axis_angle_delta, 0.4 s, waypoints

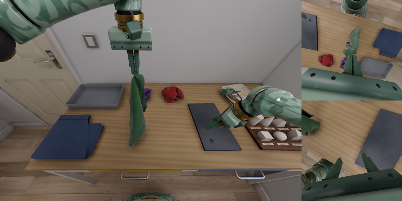R 402 -281 183, 20 31 -93, 62 -78 -12, 60. L 469 53 414, 0 1 -100, 0 100 1, 3. Base. Head 0 46. Camera 146 0 598, 70 0 -72, 0 -100 0

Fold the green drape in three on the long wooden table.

right position: 1.3 2.9 -0.5; rotation: 0.52 -0.38 0.76 17.4
left position: 0.0 0.0 0.0; gripper: 0.1
base: 0.0 0.0 0.0
